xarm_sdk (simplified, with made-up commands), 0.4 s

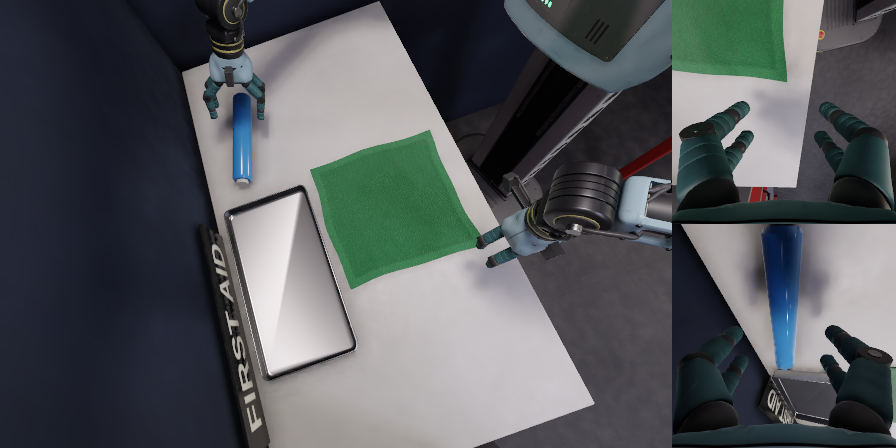R 655 -337 105, 33 10 -94, -85 47 -25, 85, tips 19 -51 131, 19 51 131, -19 51 131, -19 -51 131. L 391 240 106, 0 1 -100, -97 23 0, 72, tips 19 44 131, 19 -44 131, -19 -44 131, -19 44 131. Base. Camera 677 222 716, -8 -31 -95, -83 55 -11
right.set_servo_cartesian([655.3, -337.5, 104.7, -165.1, 14.2, -115.4])
right.set_gripper_position(649)
right.move_thumb(18.6, -50.6, 131.0)
right.move_index(18.6, 50.9, 131.1)
right.move_middle(-18.6, 50.9, 131.1)
right.move_ring(-18.6, -50.9, 131.1)
left.set_servo_cartesian([391.4, 239.9, 106.5, 179.9, 0.4, -103.2])
left.set_gripper_position(547)
left.move_thumb(18.6, 44.4, 130.9)
left.move_index(18.6, -43.6, 131.3)
left.move_middle(-18.6, -43.7, 131.3)
left.move_ring(-18.6, 44.1, 131.3)
base.move(0.0, 0.0, 0.0)

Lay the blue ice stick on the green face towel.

right.set_servo_cartesian([657.5, -340.6, 101.4, -164.2, 14.3, -114.2])
right.move_thumb(18.6, -50.9, 130.3)
right.move_index(18.6, 50.4, 130.7)
right.move_middle(-18.6, 50.4, 130.7)
right.move_ring(-18.6, -50.4, 130.7)
left.set_servo_cartesian([388.6, 238.6, 102.0, 180.0, 0.0, -105.7])
left.set_gripper_position(548)
left.move_thumb(18.6, 44.9, 131.0)
left.move_index(18.6, -43.7, 131.2)
left.move_middle(-18.6, -43.7, 131.2)
left.move_ring(-18.6, 45.0, 131.5)
base.move(-0.1, 0.1, 0.0)
